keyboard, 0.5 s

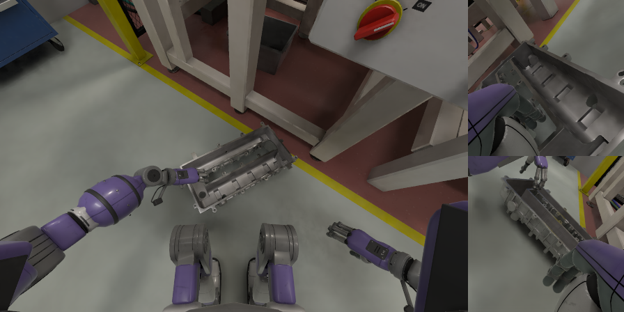R 364 610 -79, 0 100 0, -72 0 69, 71, tips 15 4 124, 21 90 126, 4 90 125, -12 91 122. L -176 707 144, 0 100 0, -95 1 -31, 96, tips 15 10 124, 21 -104 125, 4 -104 125, -12 -104 121. Base. Head 0 69. Camera 858, 0 93 36, 100 0 0

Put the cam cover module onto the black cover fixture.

R> x1 L> d2 f50
